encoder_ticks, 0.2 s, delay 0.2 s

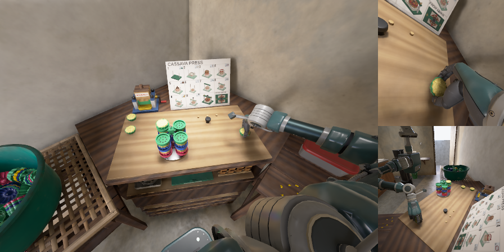R joints 103 104 -118 116 -137 66 -111, 378 -524 40, -7 -7 -99, 71 -71 0, 48, tips 15 15 124, 24 78 125, 6 78 125, -10 40 63, -21 39 56. Torso joints 683. Base. Head -28 46. Camera 122 -44 555, 61 -32 -72, -47 -88 0
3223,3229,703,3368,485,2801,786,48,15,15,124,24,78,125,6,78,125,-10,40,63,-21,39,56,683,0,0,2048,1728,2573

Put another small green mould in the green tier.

3236,3219,762,3430,519,2896,792,33,16,29,122,23,70,124,6,69,123,-10,40,58,-21,40,53,682,0,0,2048,1729,2573
